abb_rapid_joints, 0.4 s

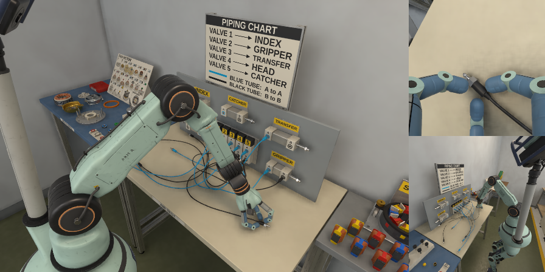R joints 18 40 109 -81 27 -47, 470 -288 12, 15 -56 -82, -21 79 -58, 24, tips 0 -20 132, 18 10 133, -17 10 133. Torso joints 289. Base. Camera -125 -561 799, 61 58 -55, 69 -72 0
MoveAbsJ [18.0,39.8,108.6,-81.3,27.3,-47.2], vmax, fine, tool0;
g_MoveTo 24.3;
Set_thumb [0.0,-20.0,132.2];
Set_index [17.7,10.0,132.8];
Set_middle [-17.5,10.1,132.6];
Set_torso [288.5];
Set_base [0.0,0.0,0.0];

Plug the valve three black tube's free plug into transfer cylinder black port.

MoveAbsJ [18.0,41.4,107.9,-83.3,27.0,-45.0], vmax, fine, tool0;
g_MoveTo 13.4;
Set_thumb [0.0,-14.1,132.3];
Set_index [12.7,8.0,132.8];
Set_middle [-13.0,7.0,132.3];
